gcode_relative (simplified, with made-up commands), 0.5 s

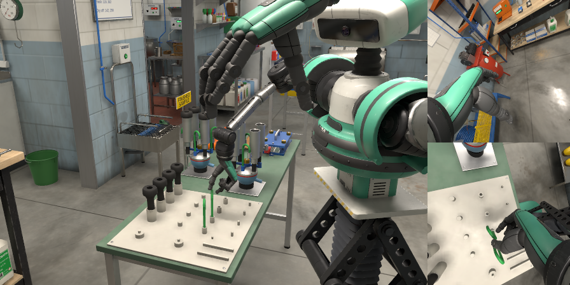R 337 -394 131, 58 4 -81, -79 -19 -58, 9, tips 15 30 125, 15 64 126, 7 44 75, -10 40 66, -22 39 59. L 382 458 669, 0 1 -100, -100 0 0, 96, tips 15 12 123, 21 -106 124, 4 -106 125, -13 -107 122, -28 -104 102. Base. Camera 486 902 780, -11 -94 -34, -99 11 -1

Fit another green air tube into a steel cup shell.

T1 G91 G1 X5.2 Y0.3 Z-8.0 A0.0 B0.0 C0.0 S9.4
